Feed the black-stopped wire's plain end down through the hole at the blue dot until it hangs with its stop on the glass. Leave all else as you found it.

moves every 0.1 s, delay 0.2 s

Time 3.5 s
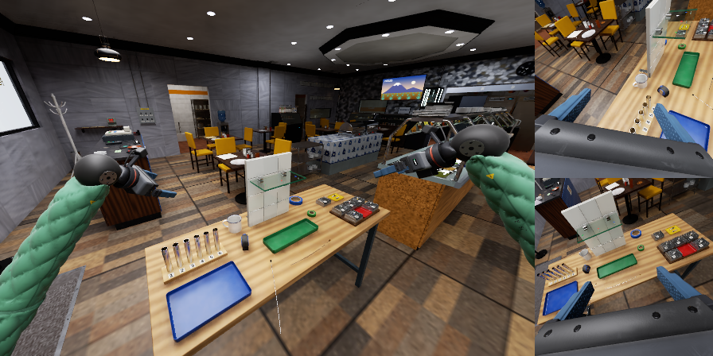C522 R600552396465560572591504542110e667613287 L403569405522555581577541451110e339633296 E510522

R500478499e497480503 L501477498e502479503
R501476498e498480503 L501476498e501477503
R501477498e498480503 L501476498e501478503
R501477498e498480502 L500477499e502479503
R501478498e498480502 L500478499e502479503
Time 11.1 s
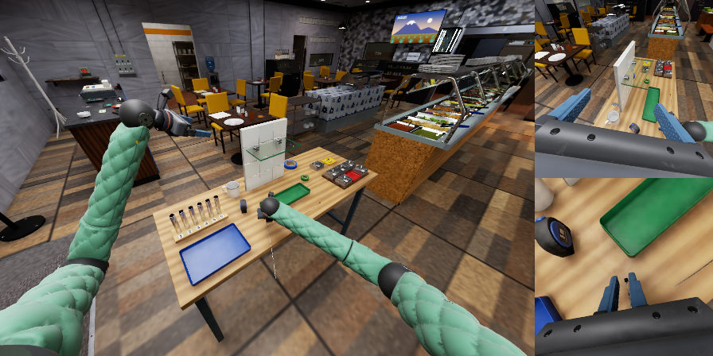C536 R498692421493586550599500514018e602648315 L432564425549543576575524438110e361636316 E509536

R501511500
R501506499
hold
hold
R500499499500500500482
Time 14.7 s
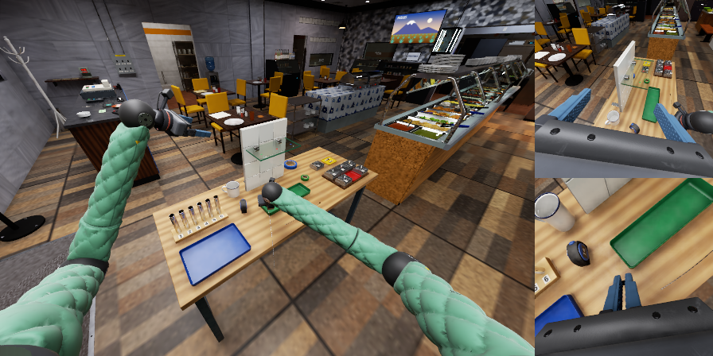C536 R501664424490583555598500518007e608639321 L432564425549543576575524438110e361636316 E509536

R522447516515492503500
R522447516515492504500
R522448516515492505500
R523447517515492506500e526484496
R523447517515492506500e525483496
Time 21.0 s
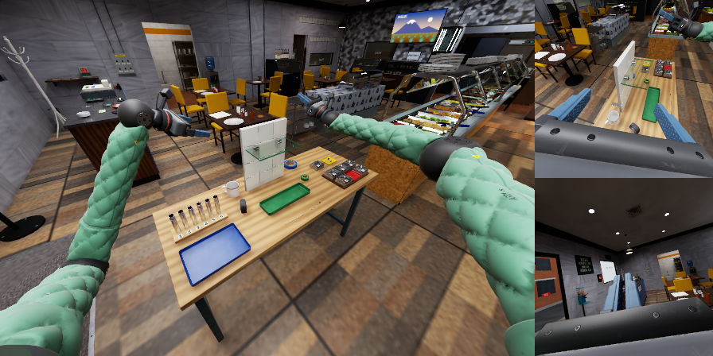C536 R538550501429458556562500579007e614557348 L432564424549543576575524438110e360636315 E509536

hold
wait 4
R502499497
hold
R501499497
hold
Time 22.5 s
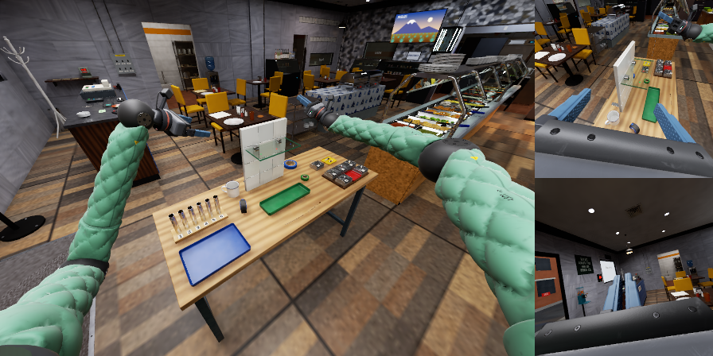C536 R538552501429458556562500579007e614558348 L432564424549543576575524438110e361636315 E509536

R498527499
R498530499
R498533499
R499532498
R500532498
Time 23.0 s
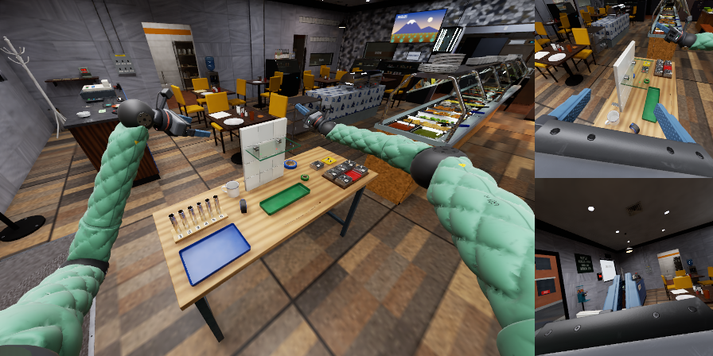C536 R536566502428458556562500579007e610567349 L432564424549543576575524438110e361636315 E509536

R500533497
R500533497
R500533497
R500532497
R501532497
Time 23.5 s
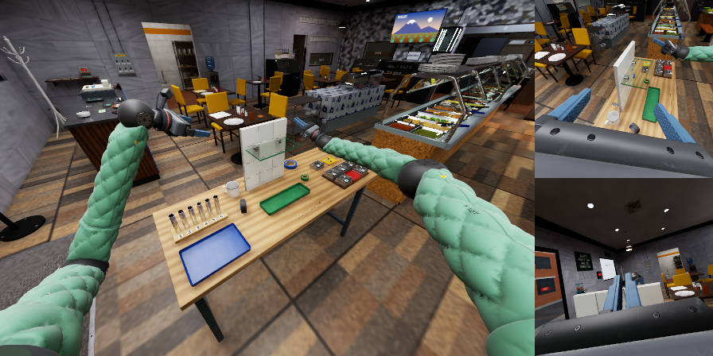C536 R536584502428458556562500579007e605577350 L432564424549543576575524438110e361636315 E509536

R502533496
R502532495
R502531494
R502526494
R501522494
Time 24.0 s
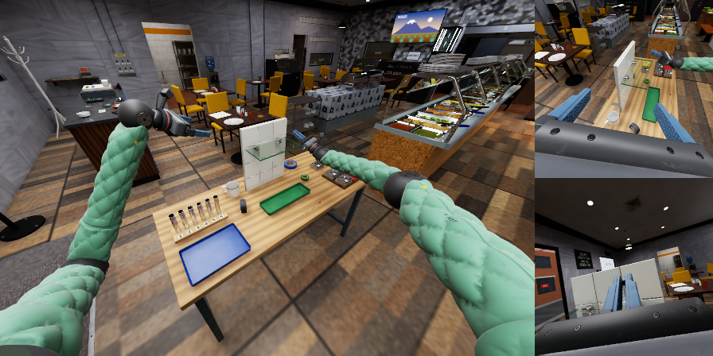C536 R536602501429458556562500579007e599586350 L432564424549543576575524438110e361636315 E509536

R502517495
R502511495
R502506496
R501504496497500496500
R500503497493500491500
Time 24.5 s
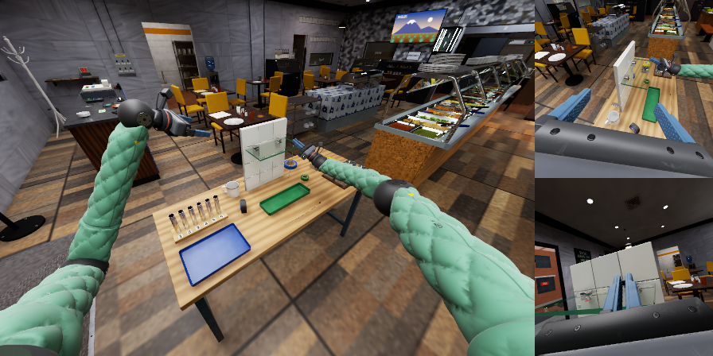C536 R537612500428458556562500579007e595592350 L432564424549543576575524438110e361636315 E509536

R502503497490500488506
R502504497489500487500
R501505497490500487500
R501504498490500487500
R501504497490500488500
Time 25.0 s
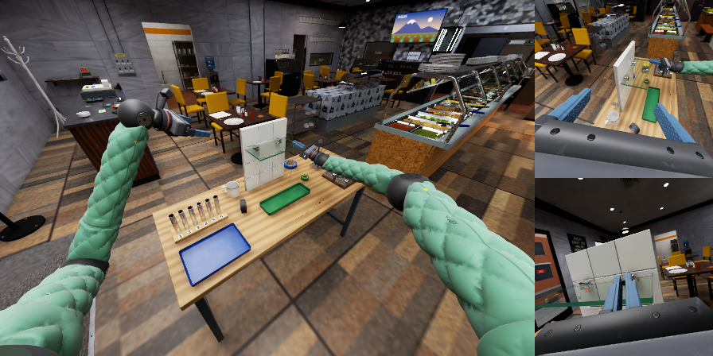C536 R536615500423479560562500579007e606581349 L432564424549543576575524438110e360636315 E509536

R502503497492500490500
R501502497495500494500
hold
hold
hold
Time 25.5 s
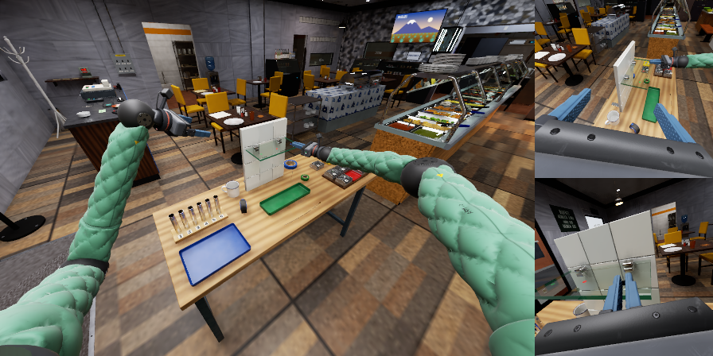C536 R536617500421500562562500579007e609571349 L432564424549543576575524438110e361636315 E509536

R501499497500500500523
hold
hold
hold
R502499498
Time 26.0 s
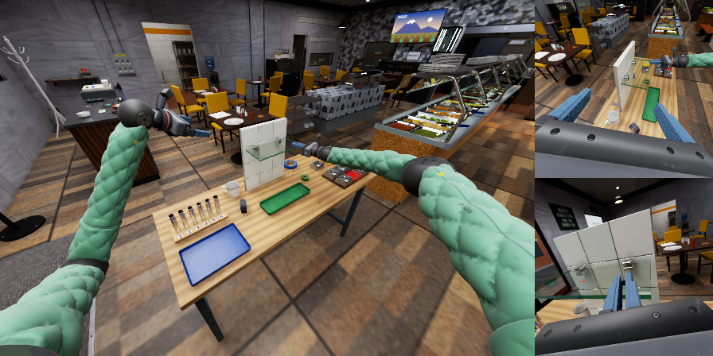C536 R536617500421500562562500579024e609571349 L432564424549543576575524438110e361636315 E509536

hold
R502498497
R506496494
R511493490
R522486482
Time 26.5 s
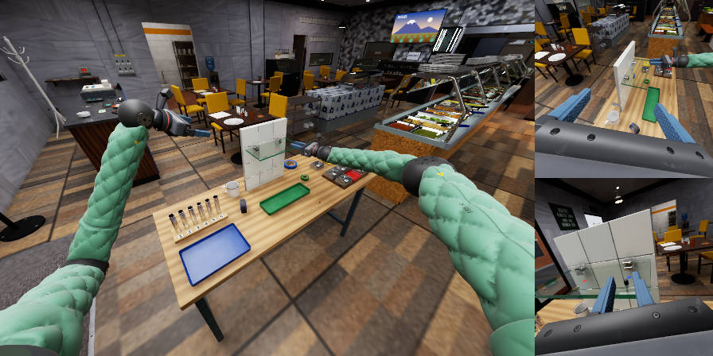C536 R537617500421500562562500579030e610571349 L432564424549543576575524438110e361636315 E509536

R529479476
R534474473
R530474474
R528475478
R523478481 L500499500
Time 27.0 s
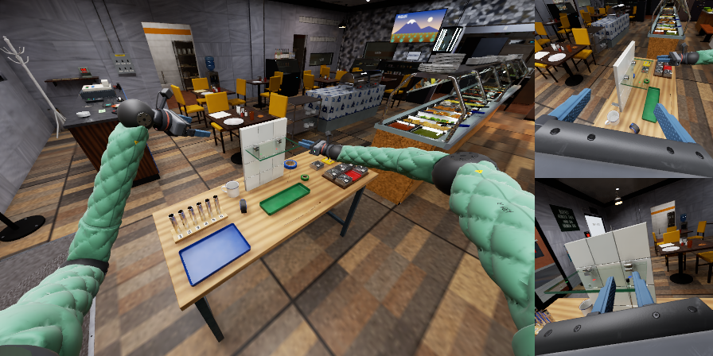C536 R549608490421500562562500579030e630561340 L432564424549543576575524438110e360636315 E509536

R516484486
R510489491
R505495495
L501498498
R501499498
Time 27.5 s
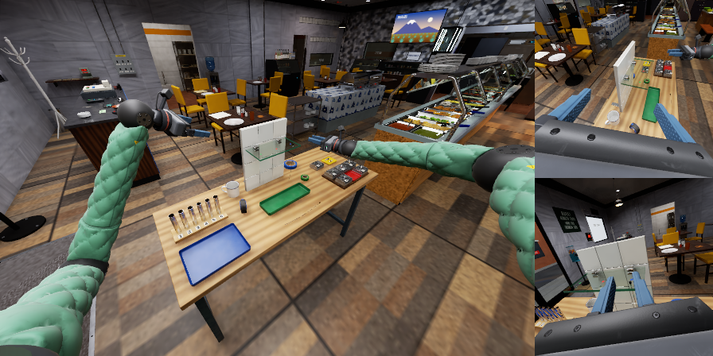C536 R558600484421500562562500579030e638555335 L432564425549543576575524438110e360636316 E509536

L501498498
hold
R501498498
L501498498
hold
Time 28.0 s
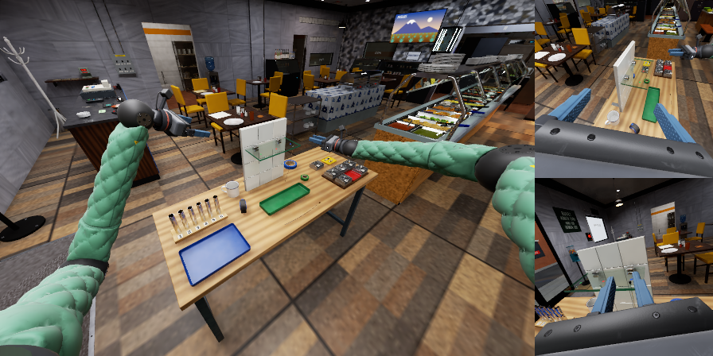C536 R558600483421500562562500579030e638555335 L432564424549543576575524438110e360636315 E509536

hold
hold
hold
hold
hold
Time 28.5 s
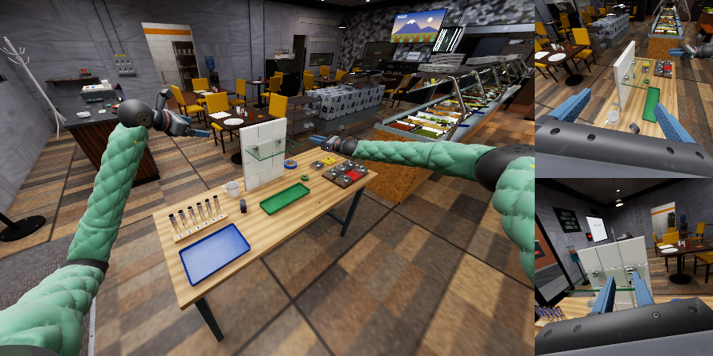C536 R558600483421500562562500579030e638555335 L432564424549543576575524438110e360636315 E509536

hold
hold
hold
hold
hold
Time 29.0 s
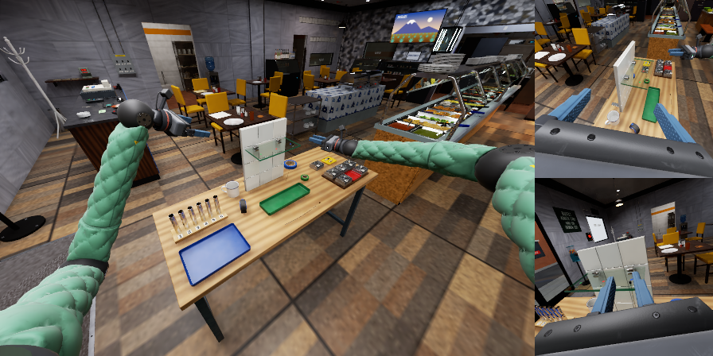C536 R558600483421500562562500579030e638555335 L432564424549543576575524438110e360636315 E509536

hold
hold
hold
hold
hold
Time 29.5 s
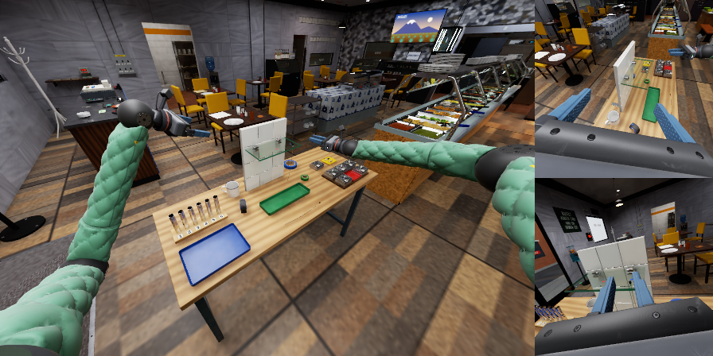C536 R558600483421500562562500579030e638555335 L432564424549543576575524438110e360636315 E509536

hold
hold
hold
hold
hold
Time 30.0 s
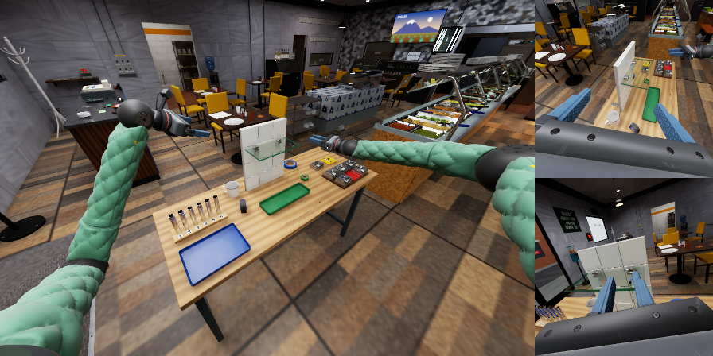C536 R558600483421500562562500579030e638555335 L432564424549543576575524438110e360636315 E509536

hold
hold
hold
hold
hold
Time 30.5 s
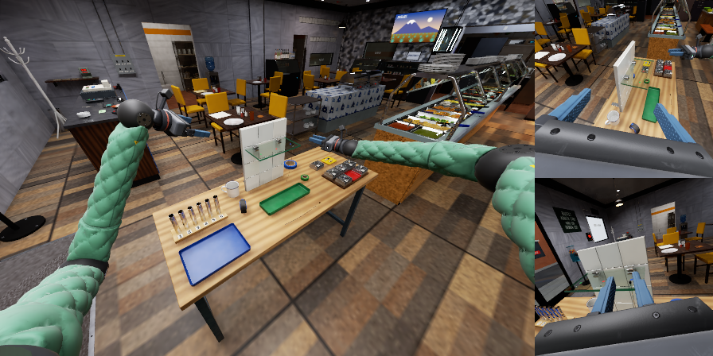C536 R558600483421500562562500579030e638555335 L432564424549543576575524438110e360636315 E509536

hold
hold
hold
hold
hold
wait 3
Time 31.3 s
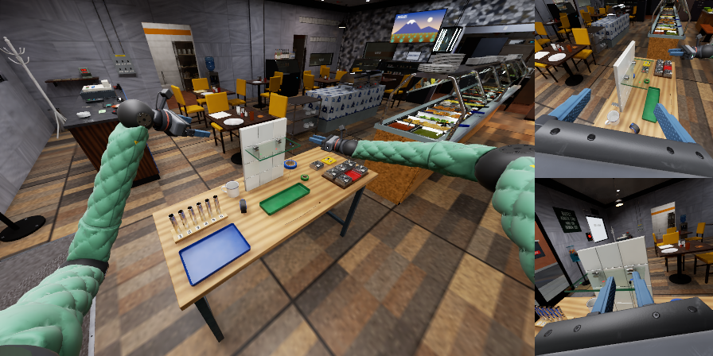C536 R558600483421500562562500579030e638555335 L432564424549543576575524438110e360636315 E509536

hold
hold
hold
hold
hold
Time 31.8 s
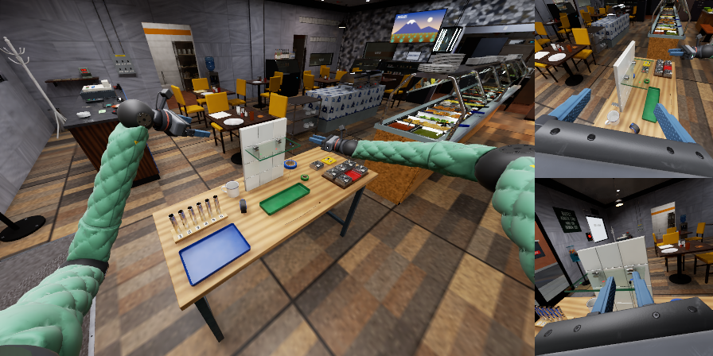C536 R558600483421500562562500579030e638555335 L432564424549543576575524438110e360636315 E509536

done
